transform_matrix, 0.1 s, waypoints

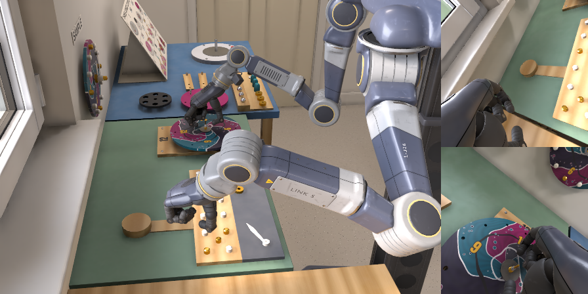R 471 -213 38, -3 10 -99, 97 25 0, 26, tips 16 18 107, 16 75 108, 7 44 74, -10 40 65, -22 39 58. L 447 365 140, 0 0 -100, -85 53 0, 12, tips 17 -28 107, 18 -66 108, 6 -43 74, -10 -40 66, -22 -39 60. Base. Camera 358 1080 760, 4 -85 -52, -100 -5 -1
right matrix: -0.253 0.967 -0.032 0.471 0.962 0.255 0.102 -0.213 0.107 -0.005 -0.994 0.038; gripper: 0.026; thumb: 0.016 0.018 0.107; index: 0.016 0.075 0.108; middle: 0.007 0.044 0.074; ring: -0.010 0.040 0.065; little: -0.022 0.039 0.058
left matrix: -0.530 -0.848 -0.004 0.447 -0.848 0.530 0.001 0.365 0.001 0.004 -1.000 0.140; gripper: 0.012; thumb: 0.017 -0.028 0.107; index: 0.018 -0.066 0.108; middle: 0.006 -0.043 0.074; ring: -0.010 -0.040 0.066; little: -0.022 -0.039 0.060
base: 0.000 0.000 0.000

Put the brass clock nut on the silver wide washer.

right matrix: -0.405 0.913 -0.043 0.450 0.909 0.408 0.082 -0.166 0.093 -0.005 -0.996 0.051; gripper: 0.022; thumb: 0.016 0.021 0.106; index: 0.016 0.072 0.107; middle: 0.007 0.044 0.073; little: -0.021 0.039 0.059
left matrix: -0.530 -0.848 -0.006 0.447 -0.848 0.530 -0.006 0.365 0.008 0.002 -1.000 0.140; index: 0.018 -0.065 0.108; little: -0.021 -0.039 0.060
